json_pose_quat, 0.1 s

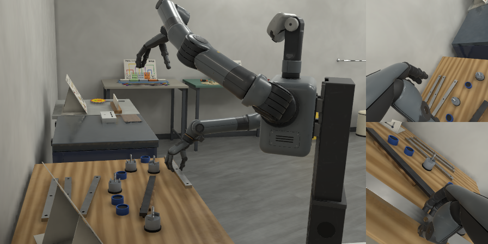R 561 -305 61, -4 6 -100, 83 56 -1, 24, tips 17 28 123, 25 68 124, 6 69 124, -15 69 121. L 600 -98 566, 0 0 -100, -100 0 0, 96, tips 17 13 122, 29 -106 123, 6 -107 125, -18 -107 121. Base. Camera -31 1485 712, 30 -93 -22, -95 -31 3
{"right": {"position": [0.561, -0.305, 0.061], "rotation": [0.033, -0.469, -0.882, -0.014], "gripper": 0.024, "thumb": [0.017, 0.028, 0.123], "index": [0.025, 0.068, 0.124], "middle": [0.006, 0.069, 0.124], "ring": [-0.015, 0.069, 0.121]}, "left": {"position": [0.600, -0.098, 0.566], "rotation": [0.000, -0.708, 0.707, 0.000], "gripper": 0.096, "thumb": [0.017, 0.013, 0.122], "index": [0.029, -0.106, 0.123], "middle": [0.006, -0.107, 0.125], "ring": [-0.018, -0.107, 0.121]}, "base": [0.000, 0.000, 0.000]}

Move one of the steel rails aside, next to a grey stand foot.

{"right": {"position": [0.591, -0.360, 0.060], "rotation": [0.031, -0.472, -0.881, -0.013], "gripper": 0.009, "thumb": [0.020, 0.055, 0.112], "index": [0.025, 0.051, 0.119], "middle": [0.006, 0.061, 0.122], "ring": [-0.015, 0.065, 0.120]}, "left": {"position": [0.599, -0.097, 0.567]}}
